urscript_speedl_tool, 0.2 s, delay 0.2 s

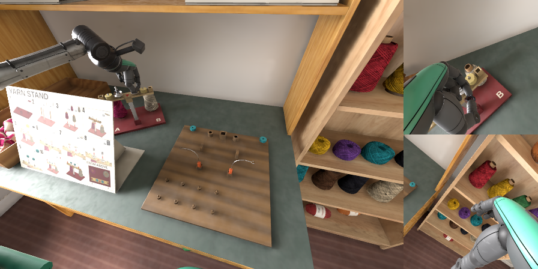R 428 72 139, 0 100 0, 21 0 98, 96, tips 15 -12 123, 21 106 124, 4 106 125, -13 107 122, -28 104 102. L -243 293 543, 8 100 5, 9 5 -99, 2, tips 17 -34 106, 19 -57 108, 6 -44 66, -10 -41 59, -22 -41 54. Base. Head 12 39. Camera 508, -1 70 72, 100 2 0

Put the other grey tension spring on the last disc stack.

speedl(in_tool([0.000, 0.000, 0.000, 0.00, 0.00, 0.00]), a=5) # right
rq_move(0) # right
set_thumb([0.000, 0.000, 0.000]) # right
set_index([0.000, 0.000, 0.000]) # right
set_middle([0.000, 0.000, 0.000]) # right
set_ring([0.000, 0.000, 0.000]) # right
set_little([0.000, 0.000, 0.000]) # right
speedl(in_tool([-0.047, -0.086, 0.008, 0.00, 0.00, 0.00]), a=5) # left
rq_move(254) # left
set_thumb([0.000, 0.000, 0.000]) # left
set_index([0.000, 0.000, 0.000]) # left
set_middle([0.000, 0.000, 0.000]) # left
set_ring([0.000, 0.000, 0.000]) # left
set_little([0.000, 0.000, 0.000]) # left
set_base([0.000, 0.000, 0.00])
set_head([0.00, 0.00])
